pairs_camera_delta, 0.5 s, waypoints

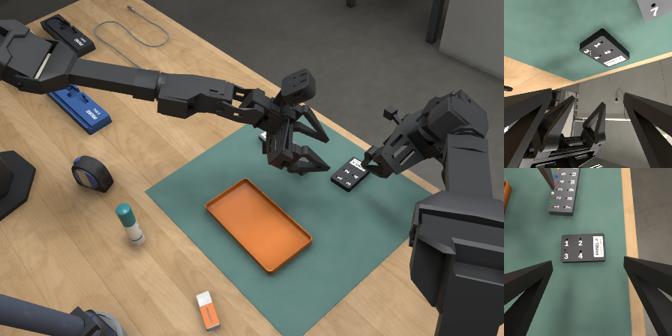R 221 -22 855, -33 27 90, 70 -57 43, 66. L 126 -29 858, 84 40 36, 7 -75 66, 66. Camera 726, -10 -66 -74

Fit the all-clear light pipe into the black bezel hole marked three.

done
